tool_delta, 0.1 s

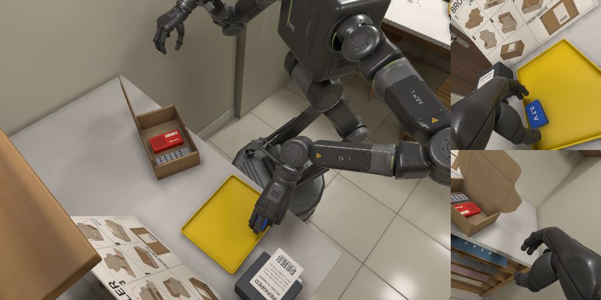R -188 659 919, -16 98 -14, -78 -21 -59, 41, tips 15 19 124, 24 75 125, 6 75 125, -10 40 66, -21 39 59. L 112 784 343, 0 100 0, 54 0 84, 70, tips 15 -4 124, 24 -89 126, 6 -89 126, -10 -40 66, -21 -40 59. Base. Camera 1664, 1 81 58, 100 -1 0

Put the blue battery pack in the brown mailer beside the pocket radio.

R500500500500500500499t500501500i500500500m500500499r500500499l500500500 L500501502500500500501t500501500i500499500m500499500r500500500l500500500 B500500500
